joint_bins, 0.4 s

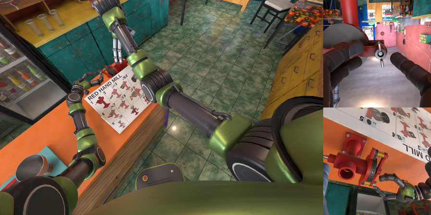R joints -25 64 62 -22 -99 -143, 723 50 348, -9 8 -99, -93 34 11, 126, tips 0 -75 146, 12 74 147, -12 74 147. L joints 16 21 77 65 -25 -166, 781 255 170, 69 -70 -19, 73 68 12, 36, tips 0 27 145, 12 -25 146, -12 -28 147. Torso joints 653. Base. Camera 102 -14 782, 49 -12 -87, -23 -97 0

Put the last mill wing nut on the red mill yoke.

128 128 127 128 129 128 255 128 128 128 128 128 128 128 128 128 140 92 165 122 133 224 73 128 128 128 128 128 128 128 130 128 128 128 128 128
